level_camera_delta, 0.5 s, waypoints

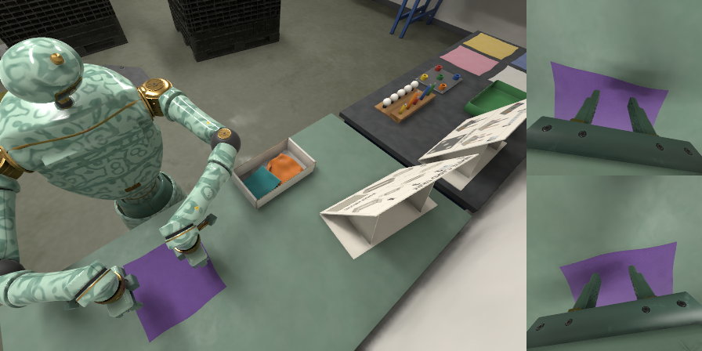R -365 760 103, 0 100 1, -58 -1 81, 50. L -199 760 219, 0 100 1, 59 1 -81, 50. Base. Camera 818, 0 82 57, 100 0 0

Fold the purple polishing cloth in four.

R495544504500502499500 L496544502499501500500 B500500500
